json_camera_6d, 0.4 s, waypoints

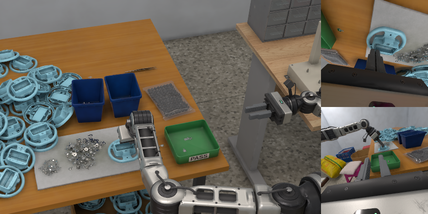R 295 19 1753, -96 17 -24, -29 -65 71, 23. L -91 108 1751, -17 32 93, -96 17 -24, 1. Camera 1304, 3 -75 -66
{"right": {"position": [0.295, 0.019, 1.753], "rotation": [0.035, -0.744, -0.667, -0.291, -0.646, 0.705], "gripper": 0.023}, "left": {"position": [-0.091, 0.108, 1.751], "rotation": [0.238, 0.931, -0.278, -0.956, 0.173, -0.236], "gripper": 0.001}}

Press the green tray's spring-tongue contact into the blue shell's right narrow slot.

{"right": {"position": [0.295, 0.019, 1.753], "rotation": [0.036, -0.744, -0.667, -0.291, -0.646, 0.705], "gripper": 0.023}, "left": {"position": [-0.090, 0.111, 1.754], "rotation": [0.238, 0.931, -0.278, -0.956, 0.173, -0.236], "gripper": 0.000}}
